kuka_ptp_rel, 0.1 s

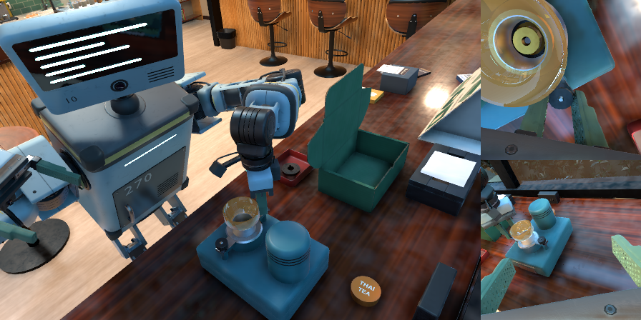R joints 74 82 14 138 -73 77 34, 344 -283 322, 77 49 -42, 51 -86 -7, 110. L joints 129 18 -83 88 -77 101 -62, 494 51 133, 0 -1 -100, -72 69 0, 26. Torso joints 427. Base. Camera 846 -325 650, -58 55 -60, 74 66 -12

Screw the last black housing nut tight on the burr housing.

L: GRIP(19.9)
